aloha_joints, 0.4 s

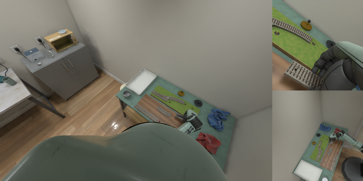R joints 31 4 96 12 -66 -21, 553 -219 83, -1 0 -100, 98 -21 -1, 34, tips 19 27 149, 31 79 150, 9 80 150, -13 52 67. Torso joints 737. Base. Camera 94 33 946, 50 26 -82, 46 -89 0
[0.544, 0.073, 1.681, 0.214, -1.152, -0.361, 0.29, 0.019, 0.027, 0.149, 0.031, 0.079, 0.150, 0.009, 0.080, 0.150, -0.013, 0.052, 0.067, 0.737, 0.000, 0.000, 0.000]

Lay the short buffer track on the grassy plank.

[0.486, 0.325, 1.334, 0.185, -1.036, -0.310, 0.16, 0.020, 0.035, 0.148, 0.030, 0.075, 0.149, 0.008, 0.077, 0.149, -0.013, 0.052, 0.067, 0.737, 0.000, 0.000, 0.000]
